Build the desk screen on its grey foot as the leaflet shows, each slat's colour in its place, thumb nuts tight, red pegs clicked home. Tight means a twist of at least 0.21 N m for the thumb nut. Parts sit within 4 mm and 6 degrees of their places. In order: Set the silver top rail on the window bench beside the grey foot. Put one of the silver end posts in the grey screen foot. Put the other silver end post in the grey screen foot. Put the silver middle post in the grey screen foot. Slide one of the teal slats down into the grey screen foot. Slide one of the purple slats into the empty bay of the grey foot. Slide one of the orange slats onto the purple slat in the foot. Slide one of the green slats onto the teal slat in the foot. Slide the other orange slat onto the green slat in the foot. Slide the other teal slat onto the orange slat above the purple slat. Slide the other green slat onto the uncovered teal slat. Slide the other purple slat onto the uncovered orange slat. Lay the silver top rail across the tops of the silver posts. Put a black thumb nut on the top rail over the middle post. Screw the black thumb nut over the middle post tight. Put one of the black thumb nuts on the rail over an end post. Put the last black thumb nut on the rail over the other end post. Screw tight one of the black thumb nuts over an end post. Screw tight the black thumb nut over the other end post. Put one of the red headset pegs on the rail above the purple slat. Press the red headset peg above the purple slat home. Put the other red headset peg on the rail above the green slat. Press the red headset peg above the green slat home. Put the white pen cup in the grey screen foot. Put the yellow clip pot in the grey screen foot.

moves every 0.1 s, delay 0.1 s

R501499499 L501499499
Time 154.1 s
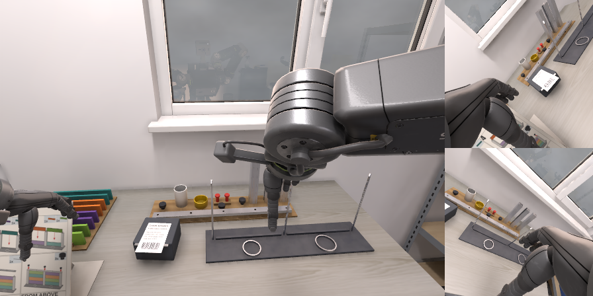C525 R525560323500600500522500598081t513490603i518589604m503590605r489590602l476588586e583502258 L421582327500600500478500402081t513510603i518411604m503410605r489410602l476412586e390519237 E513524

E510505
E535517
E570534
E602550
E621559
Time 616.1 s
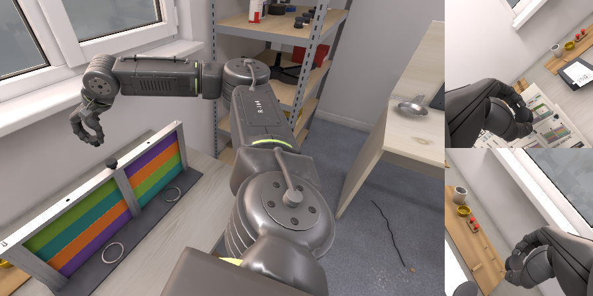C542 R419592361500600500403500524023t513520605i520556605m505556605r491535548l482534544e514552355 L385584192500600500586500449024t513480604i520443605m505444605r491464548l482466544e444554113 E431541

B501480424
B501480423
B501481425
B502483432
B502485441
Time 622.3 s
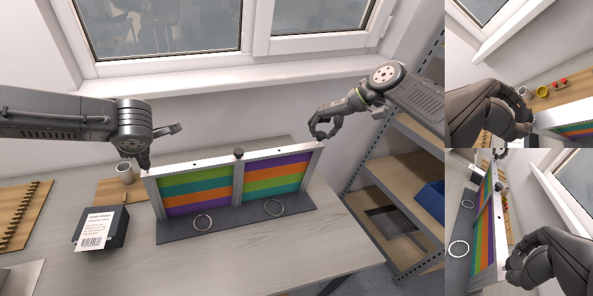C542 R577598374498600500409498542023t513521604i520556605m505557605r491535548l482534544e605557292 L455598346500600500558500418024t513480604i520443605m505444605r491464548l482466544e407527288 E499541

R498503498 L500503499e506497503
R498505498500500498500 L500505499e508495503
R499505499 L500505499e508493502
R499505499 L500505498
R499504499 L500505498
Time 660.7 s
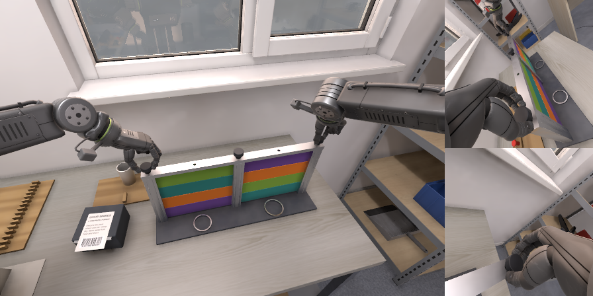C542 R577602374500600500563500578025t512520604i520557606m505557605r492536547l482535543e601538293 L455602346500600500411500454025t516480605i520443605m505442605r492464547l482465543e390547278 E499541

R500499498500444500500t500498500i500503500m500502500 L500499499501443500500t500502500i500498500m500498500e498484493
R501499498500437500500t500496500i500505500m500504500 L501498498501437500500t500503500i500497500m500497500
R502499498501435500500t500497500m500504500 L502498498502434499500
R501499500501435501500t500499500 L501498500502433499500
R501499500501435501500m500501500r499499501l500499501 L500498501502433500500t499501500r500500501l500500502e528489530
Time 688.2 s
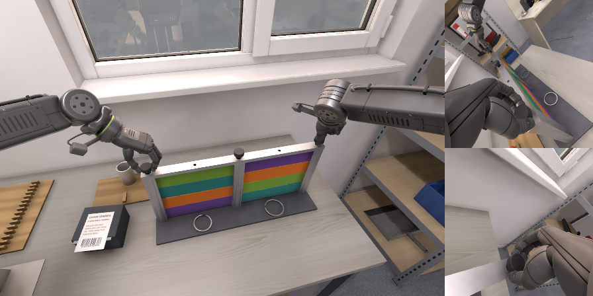C542 R577603373500600500561500579020t508523604i521555605m506556605r491535547l482536543e602538291 L455603346500600500401500488020t520476604i519443605m503446605r492464547l482465543e393549282 E499541

R500499498500510500500t514529488i497485495m499486494 L500499498500511501500t492470486i499519493
R501499498500510500500t514527490i497486495m499487495 L500499498500511501500t491470486
R500499498500509500500t514524491i497487496m499488495 L500499497500510501500t489471487m501512495
R500499498500507500500t515523492i497488496m499489496 L500499497500507500500
Rt514522492m499490496 Lt487473488i497518494m501511495
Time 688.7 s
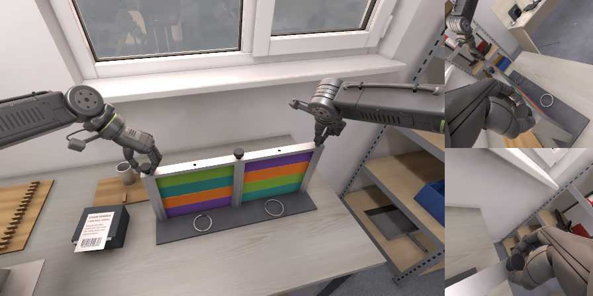C542 R577603373500600500571500570021t509522604i521555605m505556605r492536547l482536543e600538293 L455603346500600500400500501019t521476604i521443605m504446604r492464547l482465543e396549284 E499541

Rt514521493i497488496 Lt486473488i497517494
Lt485474489i498516495m502510496
Rt515524492i497487496m500489496
Rt513523492m500490496 Lt490476490i499515495m501510496
R500499498500499500500t507510498i498494499m500495499 L500499497500500500500t494489497i499507498m500504498
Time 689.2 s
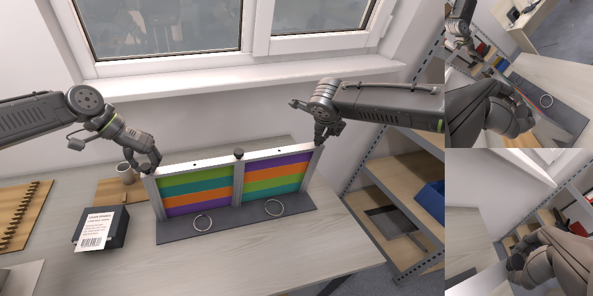C542 R577603373500600500572500569021t510522604i521555605m504556605r492536547l482536543e599539294 L455603346500600500400500503019t521476604i521443605m504446605r492464547l482465543e396549284 E499541

R500499498500497500500t500499500i500501500m499500500 L500499497500497500500t500500499i499500500m499500500
R500499498500491500500m500501500 L500499498500491500500t500501500i499499500m500499500
R500499498500484500500t500498500i500502500m500502500 L500499498500483501500t499502500i499498500m500499500
R501499498500469500500t501498500i500502500m500502500e517501487 L500499498500469501500t499502500i500498500m500498500e488491485
R501499498500454500500t500496500i500503500m500504500 L499500498500454501500t499503500i500496500m500496500
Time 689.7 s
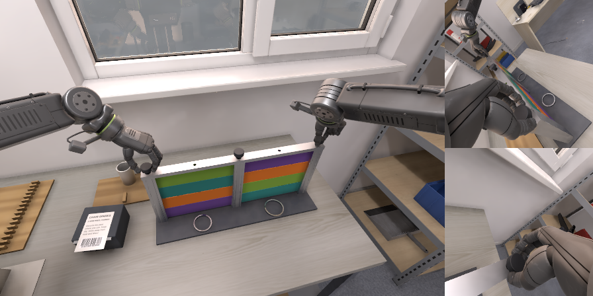C542 R577603373500600500563500577026t509520604i521558606m504558605r492536547l482536543e601539293 L455603346500600500400500490024t521479604i520441605m503444605r492464547l482465543e395549283 E499541

R501499498501457500500t502496500i499504500m500505500r500498502l500498502 L500499498501457499500t496505500i500496500m501495500r500500503l500502502
R501499498501472500500t502498500m501503500r500498505l500499502 L501498498501472498500t494504501i500498500m501495500r500501503l501502503
R500499499m501500500r500500504l500499504 Lt494502501m502498500r500502506l500502505
Rt502500500m501499500r500500503l500499502 Lt495501500i500501500r500501503
Rr500500502l501498503 L499500500500499500500t497500500r500500503l500500503
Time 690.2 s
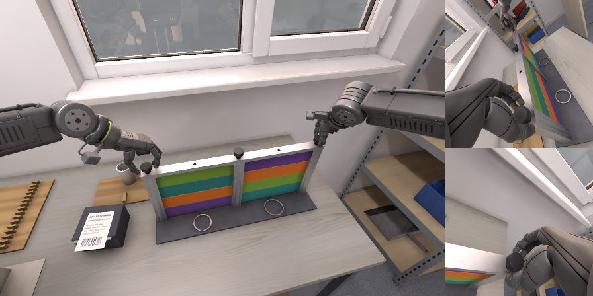C542 R577603374500600500524500597033t511517604i520562606m505562605r492535551l481534546e608540287 L455603346500600500414500449033t515483605i520437605m505438605r492466552l482467547e390544277 E499541

Rl501499503 Li500501500r500500502
Rr500500502l501500503 Lr500501502l501500501
Lr500500502l500500501
Rt500503500i500494499m500496500r500499503 Lt500496500i500504500m500504500r500500502l500500501
R500500499t500504500i500493499m500495500l500500501 Lt500495500i500505500m500505500r500500501
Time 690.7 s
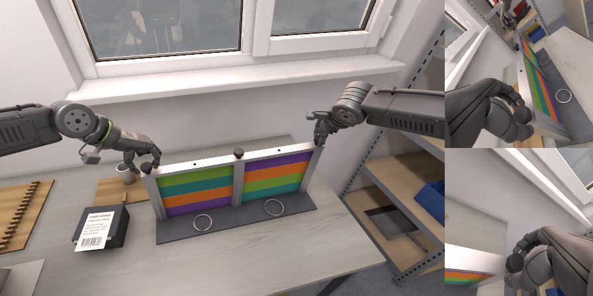C542 R577603374500600500524500597033t512517604i520562606m505562605r492534554l482533549e609540287 L455603346500600500414500448032t513483605i520438605m505438605r492466555l482467549e390544277 E499541

Rt500504500m500495500 Lt500495500i500505500
Rt500504500i499500500m500495500 Lt500495500m500505500
Rt500501500i500501500m500500499 Lt500497499m500501499
Rt501510498i499494499m500495498r500501499l500500499 Lt501481494i499509497m500508497r500500498l500500499
R500499498500501500500t502524492i498486496m499487495r500500498l500500498 L500500499500502500500t503468486i498517494m499515493l501500498
R500499499500504500500t503527490i498484495m499485494r500500497 L500499499500505500500t505462481i497521492m499519491r500500497
R500499499500507500500t503527490i498484495m499485494l501500498 L500499499500507500500t504463481l501499498
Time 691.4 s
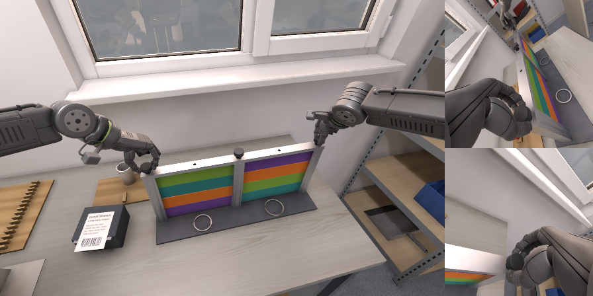C542 R577603374500600500525500597022t513522604i520557605m505557605r492534555l482533549e609540287 L455603346500600500414500449022t513478604i520443605m505443605r492466554l482467549e390544277 E499541

R500499499500509500500t503528489i498483495m500485494r500500498l501500498 L500499499500509500500t504463481i497521492r500500498l501500498e504502506
R500499499500510500500t504529488m500484494r500500498 L500499499500510500500r500500498l500500498
R500499498500510500500t505533485i497482494m500483493r500500498l500500498 L501499499500510500500r500500498l500500498
R500499498500510500500t506535483i497481493m500482492r500500498l500500498 L501499499501510500500t501467484i498519493m501516493r500500498l500500498
R500499498500510500500t507533484i497482493r500500498 L501499499501510500500t501465482i498521492m501517492r500500498
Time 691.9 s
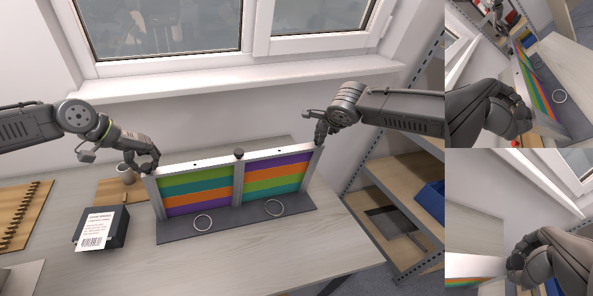C542 R577603374500600500536500593021t510522604i520556605m504556605r492533552l483533547e607540288 L455603346500600500409500460020t515477604i519443605m503444604r492466551l482467546e391546278 E499541

R501499498500510500500t508530487i498483494m500483493r500500498l500501498 L501499498500510500500i498521493m501516493r500500498l500500498
R501499498500510500500t508528489i498485495m500485494r500500498e492498506 L501499498500510500500t500466483i498520493
R501499498500510500500t508525491i498487496m500486494r500501498 L501499498500510500500m500515493r500499498l500499499
R501499498500510500500t509522492i497489496m500488495l500501499 L501499497500510500500t498467485m500514494
R501499498500510500500t509519494i497490497m499489496 L501499497500510500500t496468485i499520493
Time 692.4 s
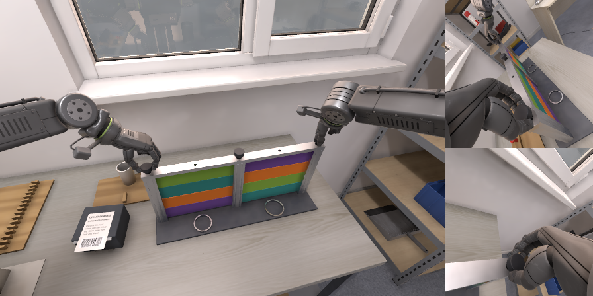C542 R577603373500600500548500588020t508523604i521555605m506557606r492533549l482534544e605539289 L455603346500600500404500473020t517477604i519442605m505445604r492466548l482466544e392547280 E499541

R501499498500511500500t510517495i497491497m499489496r500501499l500501499 L501499497500510501500r499499499l500499499
R501499497500511500500t511518495 L501499497500510500500t495469486
R501499497500511500500t512519494m499488495 L501499497500511501500t493470486i498519493m500512494
R501499497500510500500t513522493i498490497m499487495r499501499 L501499496500511500500e507500508
R500499497500510500500t513526491i497487496m499486494 L501499496500511500500t491470487i499518494m501511495r500499500
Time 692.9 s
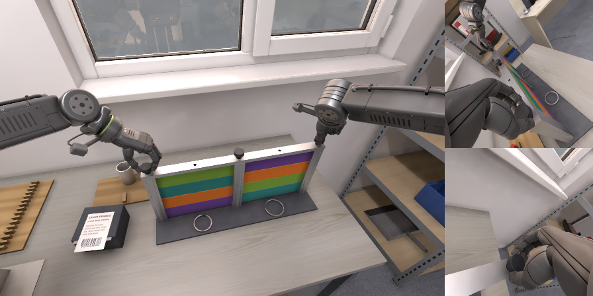C542 R577603373500600500560500580021t508522604i520555605m506557606r492535547l482535543e603539291 L455603346500600500401500486020t519477604i519442605m504446604r491465547l482465543e394548281 E499541

R500499498500510500500t513530488i497484495m499484493 L501499497500511500500t491468485i499520493m501512495
R500499498500511500500t514529488r500501500 L501499497500511500500t491467484
R500499498500510500500e489498507 L501499496500511500500
R500499498500507500500t515527489i497486495m499485494 Lt489468484
Rt516526490m499486494 Lt488469485
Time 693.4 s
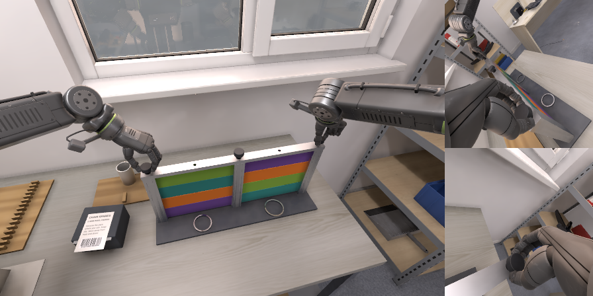C542 R577603373500600500571500571020t508523604i521555605m506556605r491536547l482535543e600539293 L455603346500600500400500499019t520476604i519442605m503447604r491464547l482465542e395549284 E499541

Rt516524491i497487495m499487494 L500499497t487469485i499519493
Rt516522492i497488496m498488495
Rt515520493i496489496 Lt487470486i499517494m502512494
Rt513518494i497490497m499490496 Lt487471487i498516495m502511495
R500499498500500500500t506508499i498495499m501495499
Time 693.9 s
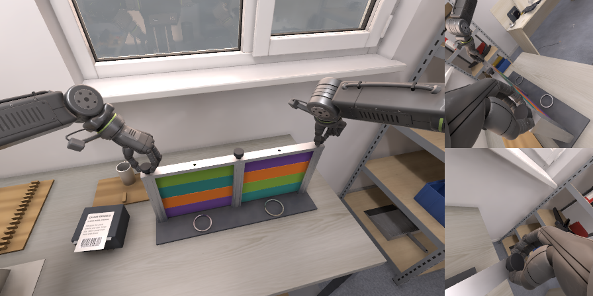C542 R577603373500600500572500569020t508523604i521555605m504556605r492536547l482535543e599538294 L455603346500600500400500502019t519476604i521443605m503446605r491464547l482465542e396549284 E499541

R500499498500497500500t499500500i501500500m501500500 Lt487472487i497515495
R500499498500491500500t500499500i501501500m501501500 Lt486472487m501511495
R500499498500483500500t500499500i500501500m500502500
R500499498500469500500t501498500i500502500m500502500 Lt487471487i497516495m501512495
R500499498500454500500t500496500i500503500m500504500e526506480 Lt488470486m501513494
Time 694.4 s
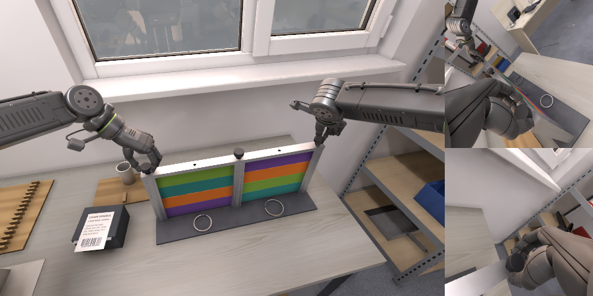C542 R577603373500600500566500575024t508521604i522557605m505558606r492536547l482535543e601538293 L455603346500600500400500502020t518476604i521443605m504445605r491464547l482465542e396549284 E499541

R500499498501456500500t502496500i499505500m500505500r500499504l500498502
Rt503497500m500503499r500499503l500499502
R500499499501488501500t504499501i498502500m500501500r500498506l500498505
R500499499i499500500m500499500r500500503l500499503
Rt502500500r500500503
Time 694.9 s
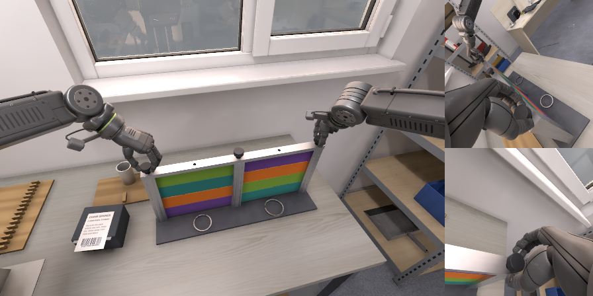C542 R576603373500600500524500597033t511516604i521563606m505563605r492535551l482534545e609540287 L455603346500600500400500502020t518476604i520443605m505445605r491464547l482465542e396549284 E499541

Rr500500502l501500501
Rt501505500i500495500m500496500r500499503l501500503
Ri500494500m500494500
Ri500494500
Rt500505500m500494500
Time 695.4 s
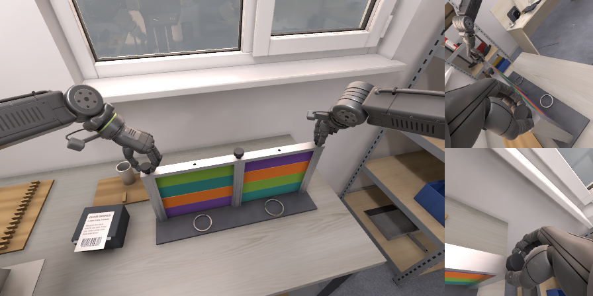C542 R577603373500600500524500597026t513520605i520558606m505558606r492534555l482533550e609540286 L455603346500600500400500502020t518476604i520443605m505445605r491464547l482465542e396549284 E499541

Rt500510498i499494499m500495498r500500499
Rt502525491i498487496m499488495r500500498l500500498
R500499498500502500500t504537481i497480492m499482490r500500497
R500499498500504500500t505538480i497479491m499481490l501500498
R500499499500507500500t505538480i497478491m500480490r500500498l501500498
R501498498500509500500i497479492r500500498
R500498498500510500500t506537481i496480492m499480491r500500498l500500498
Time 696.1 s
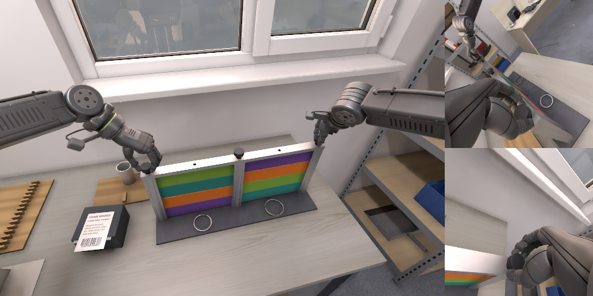C542 R577603373500600500527500596020t512523604i521556605m505556605r492534553l483533548e609540287 L455603346500600500400500502020t518476604i520443605m505445605r491464547l482465542e396549284 E499541

R499498498500510500500t505534484i495483494m496482493r500500498l500500498
R499499499500510500500t504530487i495485495m496484494r500500498
R500499498500510499500t506526490i496487496m498486494r500500498l500500498
R500499498500510500500t506522492i497488496m499487495r500500498
R501499498500510500500t507520494i497489497m499488496r500501498l500501498e491496507
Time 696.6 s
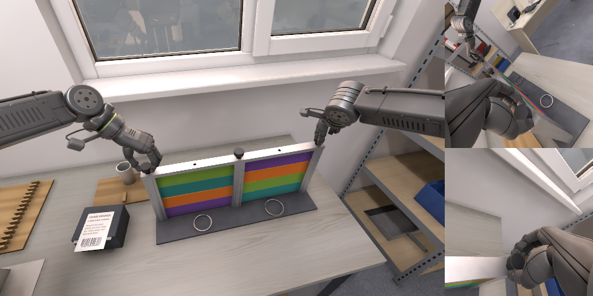C542 R577603373500600500541500591021t510523604i521556605m506557606r492533550l482533545e607539288 L455603346500600500400500502020t518476604i520443605m505445605r491464547l482465542e396549284 E499541

R501499498500510500500i498490497
R501499498500510500500t509521493i497489497m499487495
R501499498500510500500t510522493r500501499l500501499
R501499498500511500500t511524491i497488496m499486494
R501499498500511500500t511527490i497486496m499485494
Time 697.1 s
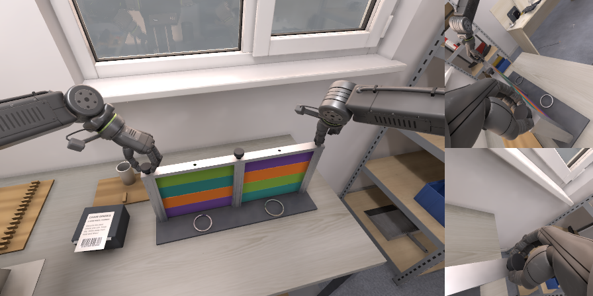C542 R577603373500600500553500585021t509523604i521555605m506557606r492534548l482534543e604538290 L455603345500600500400500502020t518476604i520443605m505445605r491464547l482465542e396549284 E499541

R501499498500511500500t512527489r499501500
R501498498500511500500t513527489i497487495m498484493
R501499498500511500500t515526490m498485493
R501499498500511500500t515525491i496488496m499486494
R501498498500511500500
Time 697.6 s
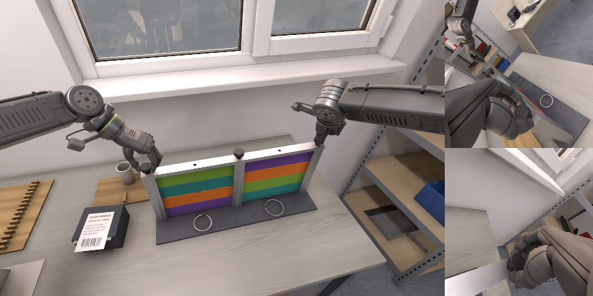C542 R576603373499600500564500577020t507523604i522554605m505557605r491536547l482535543e601538292 L455603345500600500400500502020t518476604i520443605m505445605r491464547l482465542e396549284 E499541

R501498497500510500500
Rt516525491r500501499
Rt516524491
Rt515523492
Ri496488496
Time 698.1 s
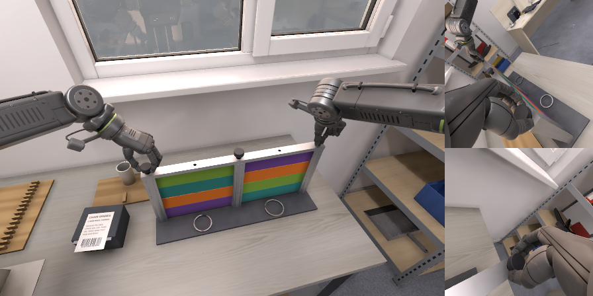C542 R576603373499600500572500570021t509523604i521555605m506557605r491536547l482535542e600538293 L455603345500600500400500502020t518476604i520443605m505445605r491464547l482465542e396549284 E499541

hold
Rt512520493i497489496m499488495
R501499497500500499500t506509498i499495499m499494498
R501499498500498499500t500499500i501500500m501500500
R502499498500492500500i500501500m500501500
R502499498500484500500t500498500i499502500m500502500
R501499498500469500500t500499500i499502500m500502500e518501486
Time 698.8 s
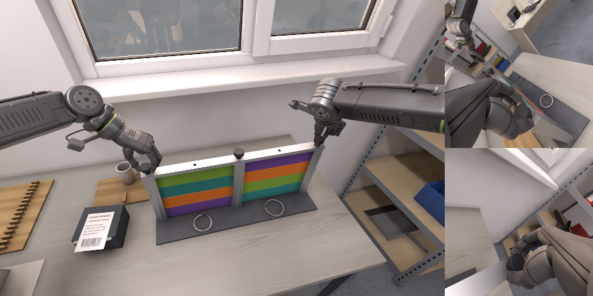C542 R577603373500600500570500572024t510520605i522556606m506559606r491536547l482535542e600538293 L455603345500600500400500502020t518476604i520443605m505445605r491464547l482465542e396549284 E499541

R501499498500454500500t500497500i499504500m500504500
R501498498500456500500t501495500i499505500r500499503l500499501
Rt502497500m499501500l500499504
R500498499501488500500i499502500r500498506
Rr500499503l501499505
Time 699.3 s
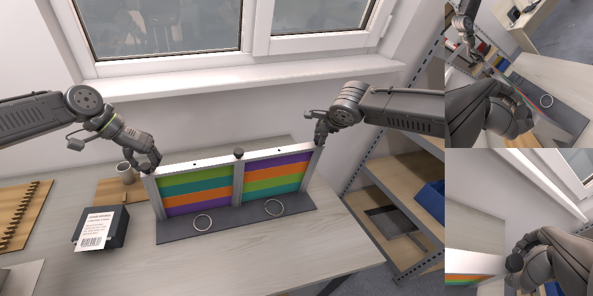C542 R577603373500600500527500596033t511516605i521562606m506563606r491535549l482534544e608540287 L455603346500600500400500502020t518477604i520443605m505445605r491464547l482465542e396549284 E499541

Rt501501500i499499500
Rr500500502l501499503
Rt500505500i500494500m500495500r500499504l500500502
Rt500505500i500493500m500494500
Rt500505500i500493500m500494500
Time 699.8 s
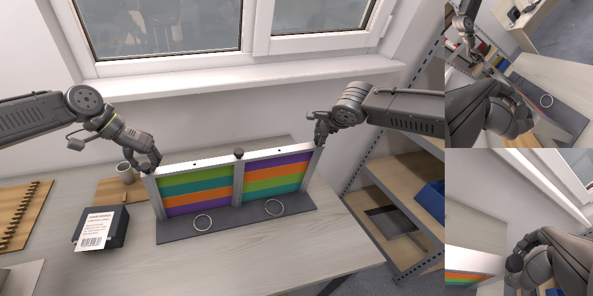C542 R577603373500600500525500597031t513517605i520561606m505561606r492534554l482533549e609540286 L455603346500600500400500502020t518476604i520443605m505445605r491464547l482465542e396549284 E499541

Rt500502499i500497499m500498499
Rt502518495i499490497m500492496r500501498l500500499
Rt503532487i498483494m499485493r500500497l501500498
R500499498500501500500t505539481i497479492m499482491
R500499499500504500500r500500498l501500498
R500498499500507500500t505534485i496481493m500484493r500500498l501500498
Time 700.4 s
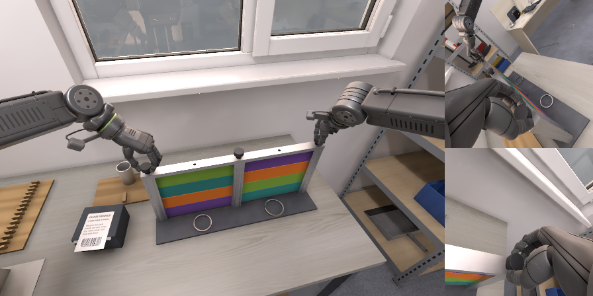C542 R577603373500600500525500597020t512522604i521556605m504555605r492533553l482533548e609540286 L455603346500600500400500502020t518476604i520443605m505445605r491464547l482465542e396549284 E499541

R500498499500509500500t505530487i497482494m501486494r500500498
R500499499500510500500t506534484i497480492m501484493r500500498l500500498
R501499498500510500500t507535483r500500498l500500498
R500499498500510500500t507534485i496482493r500500498
R500499498500510500500t507529489i495485495m499486495r500500498l500500498
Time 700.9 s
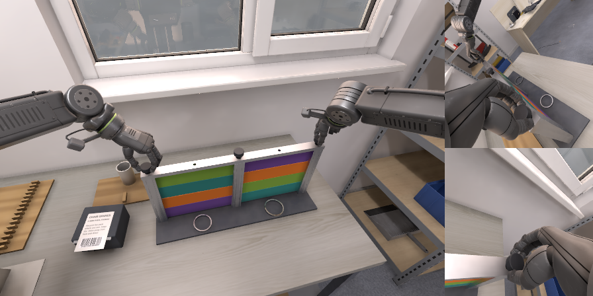C542 R577603373500600500537500593020t510522604i523555605m506556605r492533550l482533545e607540288 L455603346500600500400500502020t518476604i520443605m505445605r491464547l482465542e396549284 E499541

R500499498500510500500t508523492i496488496m498489496r500501498e491496507
R500499498500510500500t509525491i496487495m498488495l500501499
R501499498500510500500t509526490i497486495m499487494l500501499
R501499498500510500500t509525491m500487495r500501499
R501499498500511500500t510528489i497484495m500486494l500501499
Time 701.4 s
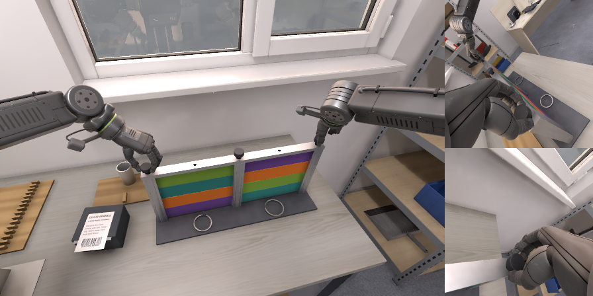C542 R577603373500600500550500587021t509522604i521555605m505556605r492534548l482534543e605538290 L455603346500600500400500502020t518476604i520443605m505445605r491464547l482465542e396549284 E499541

R501499498500511500500t511530487i497483494m499485493
R501499498500511500500r499501499
R501499498500510500500t513529488i496484494m499485494
R501498498500510500500
R501498498500511500500t515528489r500501500
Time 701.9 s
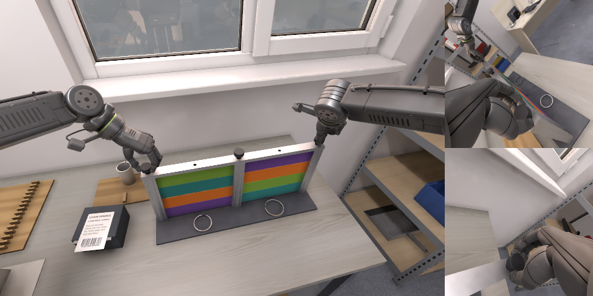C542 R577603373500600500561500579020t507523604i521554605m506556605r491536547l482535543e602538291 L455603345500600500400500502020t518476604i520443605m505445605r491464547l482465542e396549284 E499541

R501499498500511500500
R501499498500511500500t516526490i496486495m498486494
R501499498500510500500t517526490
Rt517525490
Rt517526490i497486495m499487495
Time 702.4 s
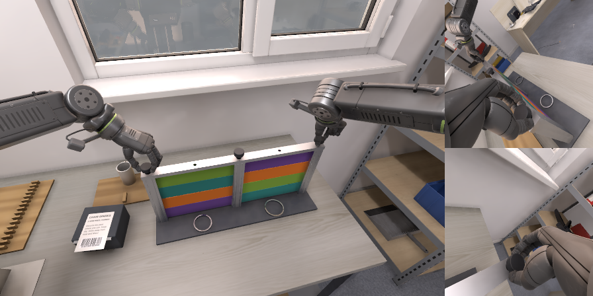C542 R577603373500600500571500570021t509522604i520555605m505556605r491536547l482535543e600539293 L455603345500600500400500502020t518476604i520443605m505445605r491464547l482465542e396549284 E499541

Rt515528489i497485495
R500499498500502500500
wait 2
Rt514525490i497486495m500489495 L500500498t492472488i499514496m500512495
R501500498t507512497i499494498m500495498 Lt494487496i500507498m500506498
Rt500499500i500501500m500500501 Lt500501500i499500500m501500500
Rm500501500 Li499499500m501499500
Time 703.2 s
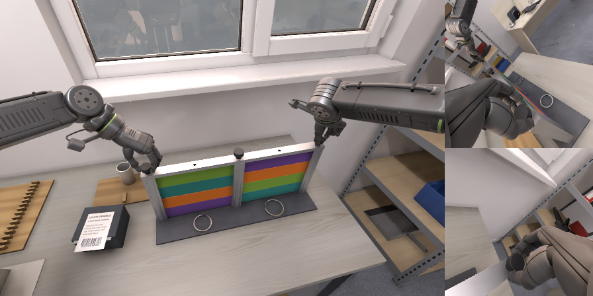C542 R577603373500600500573500569021t509522604i521556605m504556605r491536547l482535543e599539294 L455603346500600500400500502021t519477604i521443605m504445605r491464547l482465542e396549284 E499541

Rt501498500i499502500m500502500 Lt499502500i499498500m501498500
R500498499t501498500i499502500m500503500 L500499498t498502500i500498500m500498500
R499492499t501497500i500503500m500504500 L500492499t499503500i500496500m500497500
R499483498500499500500t502492500i500508500m500509500r500498502l500500502 L499483500500500501500t496509500i500492500m500491500r500500503l500501503
R499471494500497500500t503493501m501507500r500499502l500499503e503487494 L493473502500496501500t496508500i500495500r500501503
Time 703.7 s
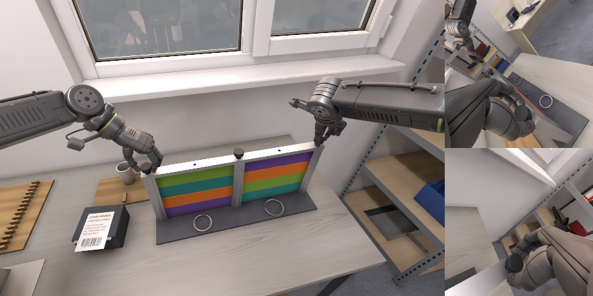C542 R577602374500600500573500568029t509518604i520560606m504560606r491536547l482535543e599539294 L455602346500600500400500503028t518480604i520439606m505440605r491464547l482465543e396549285 E499541

R498462487500493500500t503496501i500505500r500498506l501498505e509481487 L485468506500490500500t496506500m500495500r500502506l500502505
R495459474500485500500t502499500r500500504l500499503e520479476 L472473511500482500500t497502500r500501503l500501502
R493461461500478500500r500499503 L462483517500475500500m500501500r500500503
R491464452500472500500r500500502l500500501 L455494520500470500500r500500502l501500501
R490467449500470500500l501500501 L453499522501469500500e490499488
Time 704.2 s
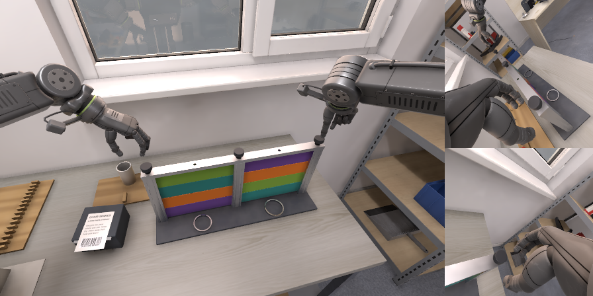C542 R575587365500600500560500580040t512513604i520566606m505566606r492534553l481533547e605531287 L445592350500600500402500482041t513487604i520434606m505434605r492466553l481467547e394545281 E499541

R491470452500472500500r500500502 L452505522501468500500r500500502e491499489
R492474458499475500500r500500502l500500501 L452511522501468501500l500500501
R494480467499481500500l500500501 L452517522501468501500r500500501l500500501
R495485476499486501500l500500501 L452522522501469501500l500500501
R497492486499492501500l500500501 L455524521501471500500l500500502
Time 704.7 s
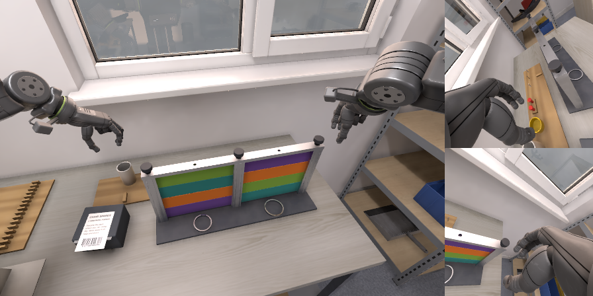C542 R572576348500600501528499596040t512513604i520566606m505566606r492534555l482533549e618531271 L425596360500600500420500440041t513487604i520434606m505434605r492466555l482467549e389546277 E499541

L460523518500474500500
L469518514501479500500
Rl501500501 L478514510501485501500
R501499499 L488508505501491501500
hold
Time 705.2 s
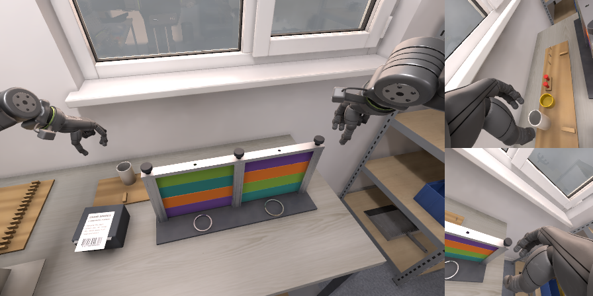C542 R571575345499600500523500597040t512513604i520566606m505566606r492534555l482533550e620532268 L411605367500600500443500418041t513487604i520434606m505434605r492466555l482467550e389549276 E499541

hold
L500499499
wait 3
B500500499
B499502491
B498505477
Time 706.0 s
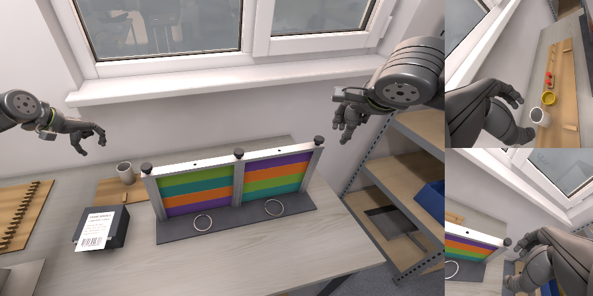C542 R571575346499600500523500597040t512513604i520566606m505566606r492534555l482533550e620532268 L410605368499600500445500417041t513487604i520434606m505434605r492466555l482467550e389549276 E499541

B496508460
B495511446
B494513435
B494514429
B494514427
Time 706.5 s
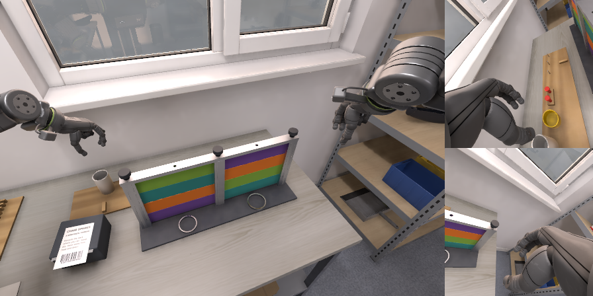C542 R571575345499600500523500597040t512513604i520566606m505566606r492534555l482533550e620532268 L410605368499600500445500417041t513487604i520434606m505434605r492466555l482467550e389549276 E499541

B495514430
B495513437
B496510448
B497507463
B498504480
